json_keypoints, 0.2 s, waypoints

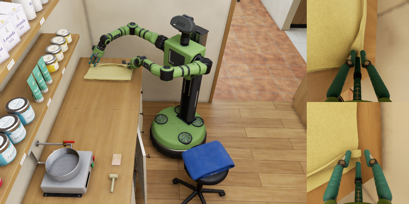R 518 -554 936, 53 -19 -82, 78 -27 57, 39. L 317 -328 934, -6 -76 -65, -5 -64 76, 15. Camera 1310 991 2153, -49 -51 -71, -73 69 1
{"right": {"points": [453.8, -530.7, 1035.0, 494.7, -546.2, 919.5, 540.4, -561.9, 952.7]}, "left": {"points": [324.5, -236.3, 1012.0, 316.5, -338.9, 947.8, 318.2, -316.2, 921.0]}}

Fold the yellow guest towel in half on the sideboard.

{"right": {"points": [445.5, -538.8, 1045.0, 486.4, -554.3, 929.5, 532.1, -570.1, 962.7]}, "left": {"points": [319.9, -240.5, 1023.0, 311.4, -350.7, 967.8, 314.1, -312.9, 923.1]}}
